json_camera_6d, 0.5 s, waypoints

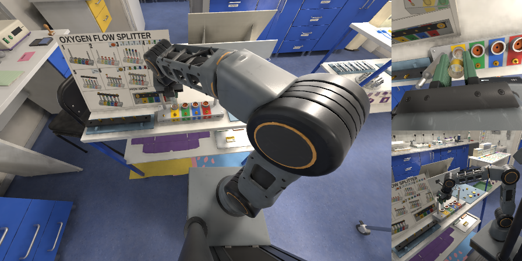R -97 -154 532, -4 19 98, 99 -10 6, 23. Base. Camera 495, 0 -52 -86
{"arm": {"position": [-0.097, -0.154, 0.532], "rotation": [-0.106, -0.977, 0.185, 0.993, -0.097, 0.061], "gripper": 0.023}, "base": [0.000, 0.000, 0.000]}

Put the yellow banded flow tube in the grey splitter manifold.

{"arm": {"position": [-0.098, -0.154, 0.534], "rotation": [-0.107, -0.977, 0.185, 0.993, -0.097, 0.061], "gripper": 0.038}, "base": [0.000, 0.000, 0.000]}
